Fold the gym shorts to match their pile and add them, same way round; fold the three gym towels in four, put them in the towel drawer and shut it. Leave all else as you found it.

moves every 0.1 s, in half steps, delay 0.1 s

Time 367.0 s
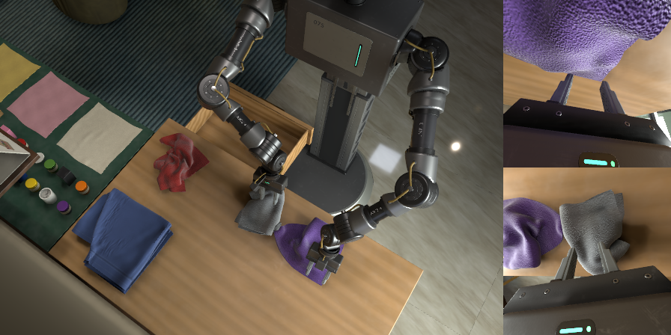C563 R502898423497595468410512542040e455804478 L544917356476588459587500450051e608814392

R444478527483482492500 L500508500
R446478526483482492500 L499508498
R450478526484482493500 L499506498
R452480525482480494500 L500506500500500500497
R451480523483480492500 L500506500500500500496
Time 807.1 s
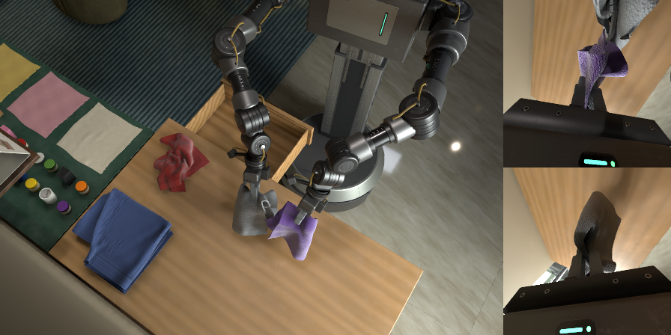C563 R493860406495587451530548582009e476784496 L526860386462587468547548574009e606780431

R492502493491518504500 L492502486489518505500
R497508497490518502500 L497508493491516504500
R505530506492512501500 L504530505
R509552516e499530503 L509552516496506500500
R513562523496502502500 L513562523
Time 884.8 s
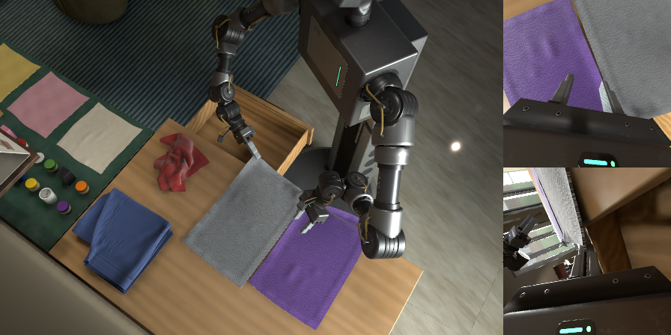C563 R496919475553547429472588537003e470846573 L530900398459586471465515593049e583833360

R508500484500494500500 L511498486498498499500 B500500488
R507498486499494502500 L507496486497498501500 B500500489
R506500487 L505496489 B500500491
R506500487500496500500 L502496490 B500500493
R505500489500496500500 L498494490499498502500e501490494 B500500494
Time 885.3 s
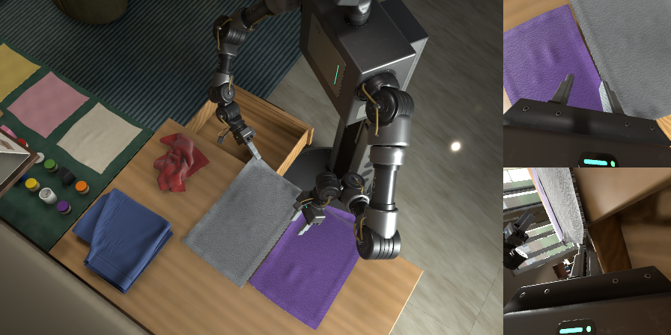C563 R497919474553547429472588538003e471846572 L528899396458586470468516593049e581833360

R504498491500496500500 L467474481496498509500 B500500495
R503500493500496500500 L447460477494500515500e478480486
R501500494 L440454478495500517500 B500500499
R500500496 L451460483493504512500e470472485
R502500496 L477478488492508503500e449456482
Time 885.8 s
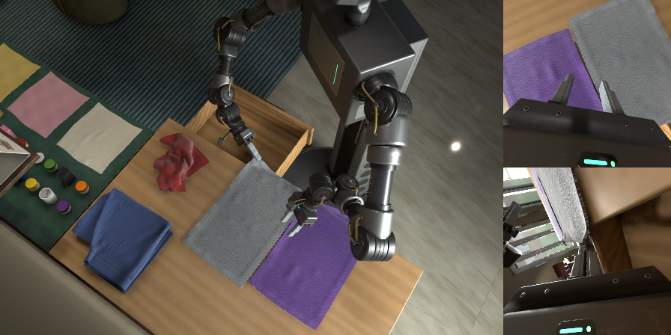C563 R497919473554547430471588537003e472846571 L516891393450580468467516593049e574828357

R503500499499498502500 Le390378468
Le408396476
hold
hold
hold
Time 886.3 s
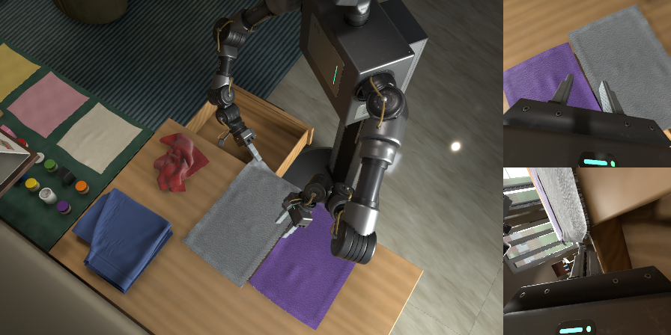C563 R497919473555547431471588537003e471846570 L514890391448579467470519593049e560812353

R503498499500500500500
hold
R498500499
L494500504e505512504
L481500514501500503500e534558512
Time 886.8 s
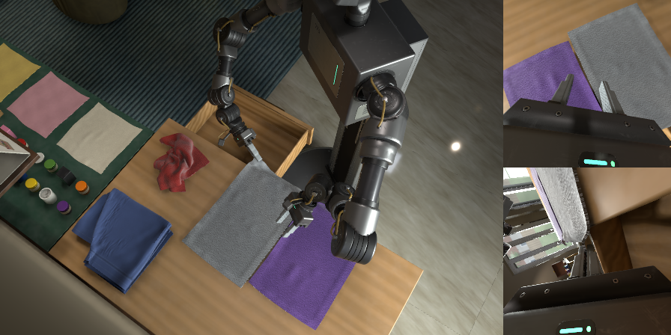C563 R497919473555547431471588537003e471846570 L514889392448579467470519593049e560813354

L480500507501496503500e566596524
L478504491500490500500e574604536
R502500501 L465506485500486500500e546586539
L447510490501482503500e510570542
L433510495503480503500e485558546
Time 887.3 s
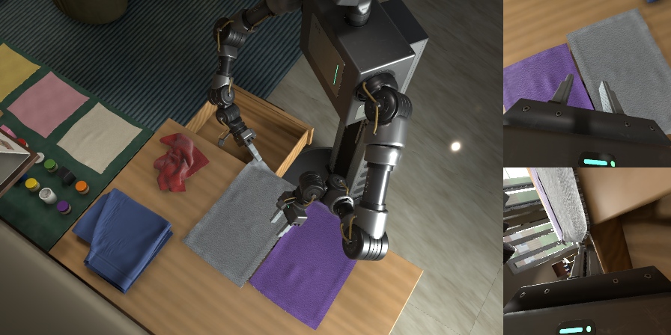C563 R498919473555547431471588537003e471847570 L508890392450579464463518591049e571835362

L429512498503480503500e477556549
L431514499503480503500e478554551
L433514499503480503500e478552556
L433514499503480503500e477550560
L433516499503480503500e476546561
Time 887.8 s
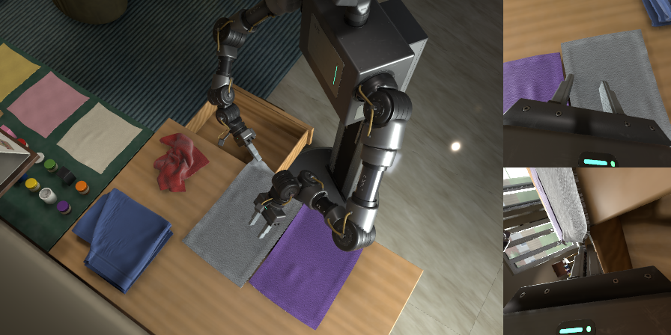C563 R497919473555547431471588537003e471847570 L490894391456579458446514583049e565850376

L433516499500480504500e470540559
L431516499502480505500
L430516500502482505500
L431518503503486503500
L431518503502490505500
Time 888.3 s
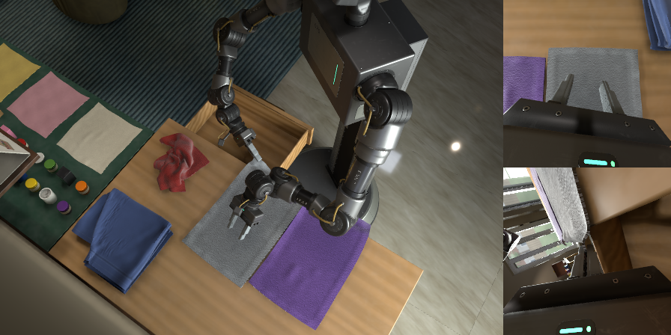C563 R497919473555547431471588537003e471846570 L472898391461579452432511573049e556860395

L431520503502492505500
L432522501502494505500
L432524501502494505500
L431526503501494507500
L431524503501494507500
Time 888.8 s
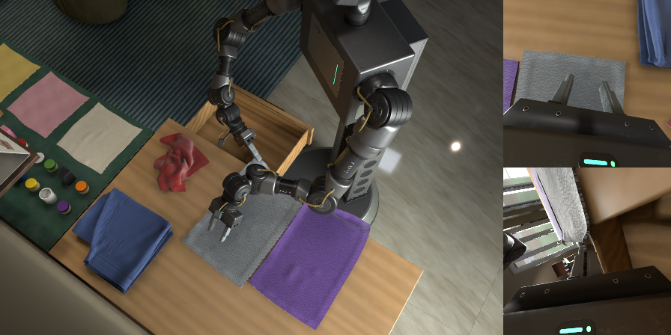C563 R497919473555547431471588537003e471846570 L453906391463579452426506567049e546864416

L431524503504494506500
L433524504504494506500
L440524503501496507500
L449518502499496506500
L459512500500496504500
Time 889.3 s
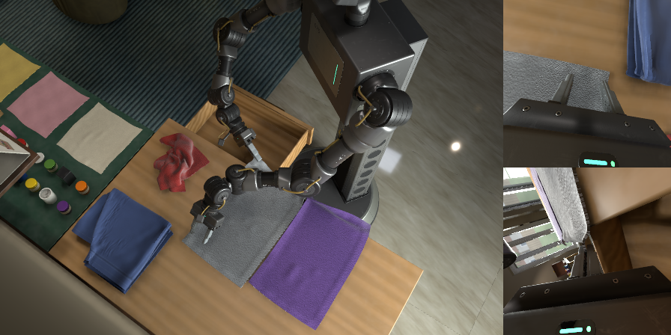C563 R497919473555547431471588537003e471846570 L438913392463579452422502563049e532858426

L473506502
L488502502501500503500
hold
hold
hold
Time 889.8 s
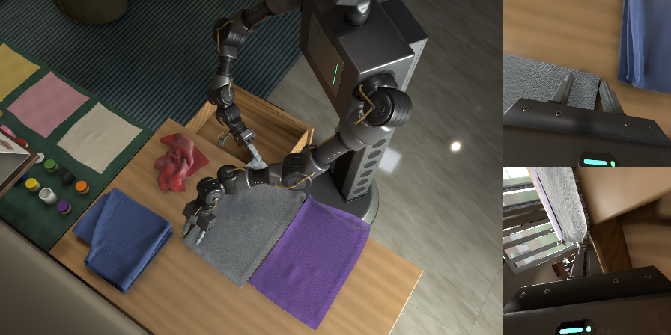C563 R497919473555547431471588537003e471846570 L435914392462579452422500562049e528855428

hold
hold
L498498499
hold
hold
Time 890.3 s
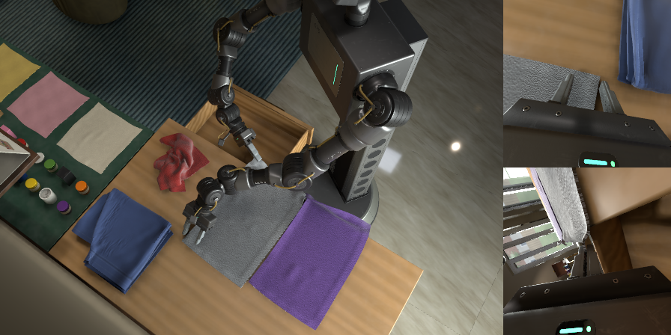C563 R497919473555547431471588537003e471846570 L434914392462579452422500562049e528855428

hold
L498502499
L497504497
L494506493
L495510491
L495510491
L495512491
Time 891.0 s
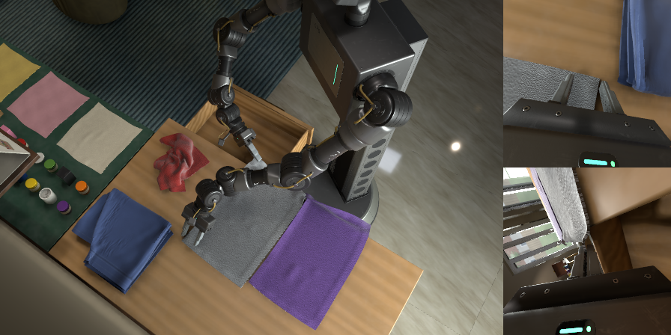C563 R497919473555547431471588537003e471846570 L433916391462579452421500562049e526853427

L494512493
L496514494
L497514497
L499514497
L499510497500500500497
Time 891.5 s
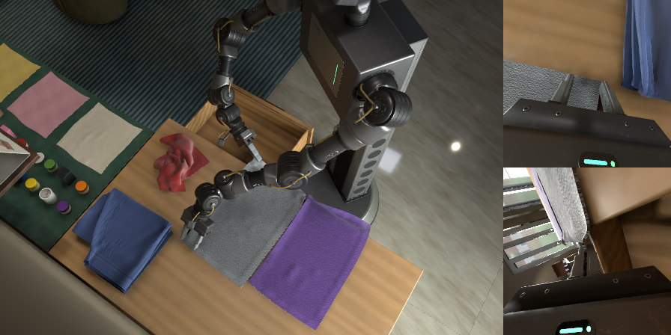C563 R497919473555547431471588537003e471846570 L432919389462579452422500562049e524851428

L501508498
hold
hold
hold
hold
L503508499501500498497
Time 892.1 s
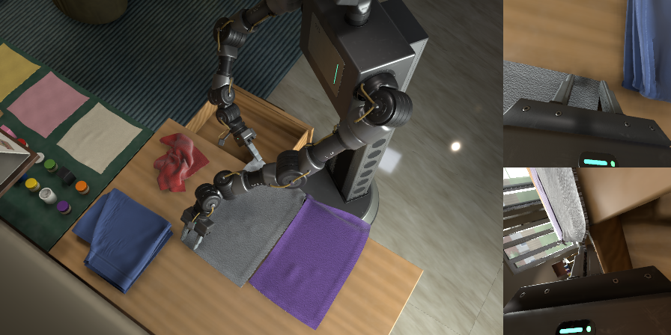C563 R497919473555547431471588537003e471846570 L432920389462578451421500562046e523851428

L503508497501500498492
L506508496
L507508494500500500494
L507510494
L507508494501500498496
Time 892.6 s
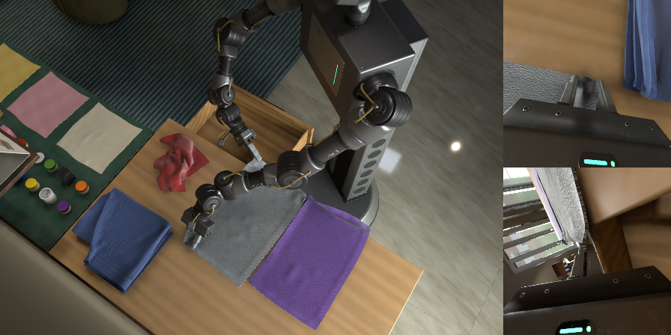C563 R497919473555547431471588537003e471846570 L432920389461578451422500562032e524851427

L507508494
L507510494501500498494
L509508495
L509508495501500498496
L509510495
